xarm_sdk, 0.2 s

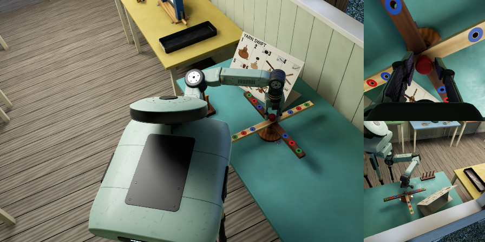R 563 -342 130, 0 0 -100, -15 99 0, 42. Base. Camera -476 -281 1317, 61 24 -75, 22 -97 -14
arm.set_servo_cartesian([562.7, -342.2, 130.5, -179.8, 0.0, -171.1])
arm.set_gripper_position(298)
base.move(0.0, 0.0, 0.0)

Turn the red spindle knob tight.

arm.set_servo_cartesian([562.8, -342.0, 130.3, -179.8, 0.0, -143.6])
base.move(0.2, 0.1, 0.0)
